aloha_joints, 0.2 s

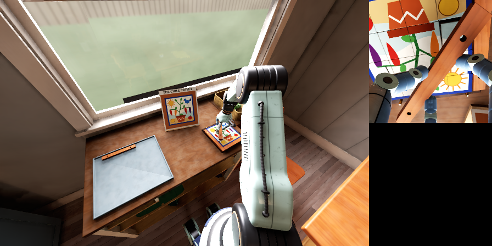R joints 36 38 90 8 44 -93, 427 -327 73, 0 0 -100, 62 78 0, 50, tips 0 -12 148, 38 22 147, -37 22 147. Torso joints 248. Base. Camera 45 172 717, 61 -33 -72, -48 -88 0
[0.627, 0.669, 1.572, 0.132, 0.772, -1.617, 0.35, 0.000, -0.012, 0.148, 0.038, 0.022, 0.147, -0.037, 0.022, 0.147, 0.248, 0.000, 0.000, 0.000]

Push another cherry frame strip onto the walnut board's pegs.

[0.713, 0.759, 1.418, 0.132, 0.835, -2.034, 0.25, 0.000, -0.004, 0.144, 0.036, 0.016, 0.147, -0.036, 0.016, 0.147, 0.248, 0.000, 0.000, 0.000]
